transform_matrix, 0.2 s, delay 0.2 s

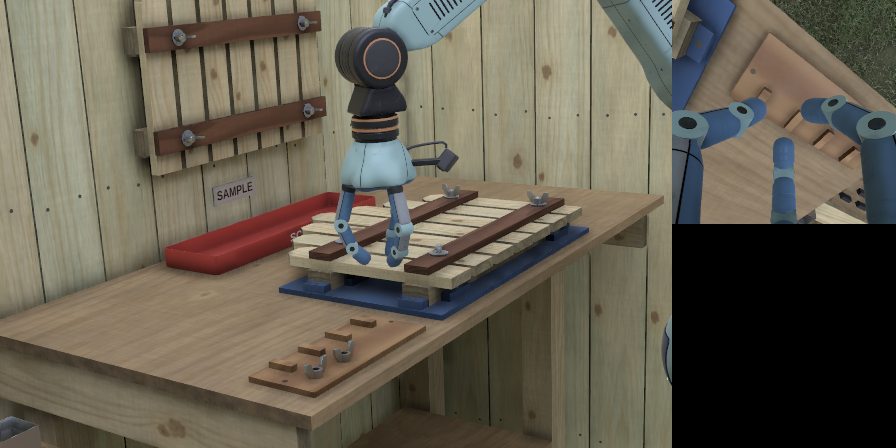R 342 327 118, -1 -1 -100, 2 100 -1, 31, tips 0 -24 147, 20 12 146, -20 12 147. Base. Camera -211 1445 467, 47 -85 -24, -88 -47 -6
matrix: -1.000 0.018 -0.009 0.342 0.019 1.000 -0.012 0.327 0.009 -0.012 -1.000 0.118; gripper: 0.031; thumb: 0.000 -0.024 0.147; index: 0.020 0.012 0.146; middle: -0.020 0.012 0.147
base: 0.000 0.000 0.000

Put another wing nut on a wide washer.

matrix: -0.943 -0.334 -0.008 0.349 -0.334 0.943 -0.003 0.421 0.008 0.000 -1.000 0.082; index: 0.021 0.012 0.146
